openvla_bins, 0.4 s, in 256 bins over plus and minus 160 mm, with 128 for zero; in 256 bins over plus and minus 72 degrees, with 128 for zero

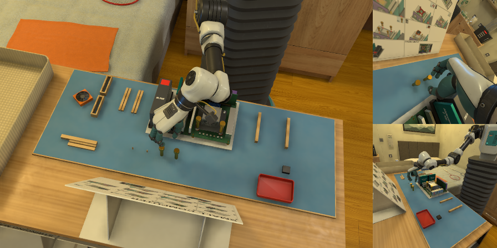R -56 43 1191, -4 55 84, -89 37 -29, 30, tips 14 24 124, 24 69 125, 6 69 125, -10 41 65, -22 39 60. Base. Camera 1113, 5 -55 -83

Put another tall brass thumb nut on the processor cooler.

118 138 127 129 124 122 78 128 128 128 128 128 128 128 128 128 128 128 128 128 128 128 128 128 128
